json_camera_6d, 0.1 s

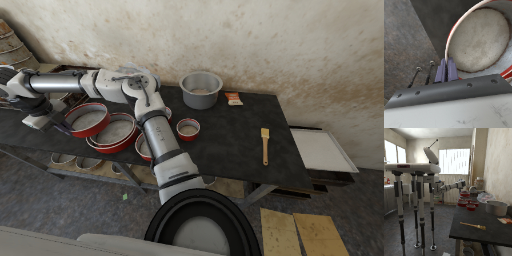R -492 12 545, 2 59 81, 29 -77 56, 4. Base. Head 8 50. Camera 1327, 0 -64 -77
{"arm": {"position": [-0.492, 0.012, 0.545], "rotation": [-0.956, -0.225, 0.188, 0.292, -0.775, 0.561], "gripper": 0.004}, "base": [0.000, 0.000, 0.000], "head": [0.139, 0.872]}

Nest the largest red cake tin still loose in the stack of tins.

{"arm": {"position": [-0.451, 0.012, 0.548], "rotation": [-0.917, -0.301, 0.262, 0.398, -0.747, 0.533], "gripper": 0.000}, "base": [0.000, 0.000, 0.000], "head": [0.139, 0.871]}
